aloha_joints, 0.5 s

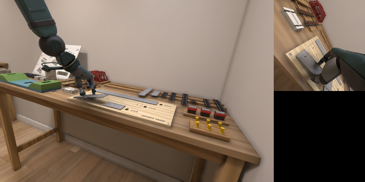R joints 66 42 116 -19 -29, 278 -503 36, -22 -24 -95, 73 -69 1, 24, tips 16 19 124, 15 73 125, 6 44 67. Torso joints 643. Base. Camera -301 -478 226, 88 -39 -27, -38 -92 8
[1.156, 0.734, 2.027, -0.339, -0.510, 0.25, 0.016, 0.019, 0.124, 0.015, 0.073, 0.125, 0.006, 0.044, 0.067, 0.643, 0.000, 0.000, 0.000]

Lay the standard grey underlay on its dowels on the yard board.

[1.158, 0.756, 2.025, -0.362, -0.495, 0.10, 0.016, 0.025, 0.124, 0.016, 0.068, 0.125, 0.006, 0.044, 0.067, 0.643, 0.000, 0.000, 0.000]
